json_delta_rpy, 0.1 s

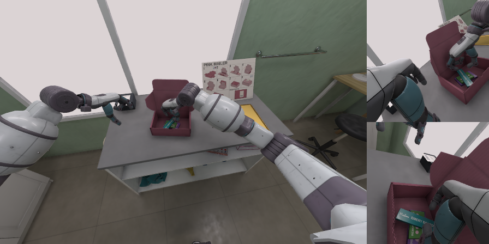R 734 -6 75, 0 1 -100, 75 67 1, 23, tips 25 28 133, 25 89 136, 9 54 93. L 700 234 177, 4 -27 -96, -86 49 -17, 59, tips 21 -4 154, 21 -112 155, 9 -54 93. Base. Head -8 49. Camera 205 -11 634, 65 -9 -75, -14 -99 0

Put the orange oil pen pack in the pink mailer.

{"right": {"position": {"x": -0.1, "y": -0.4, "z": 8.6}}, "left": {"grip": 0.50}}
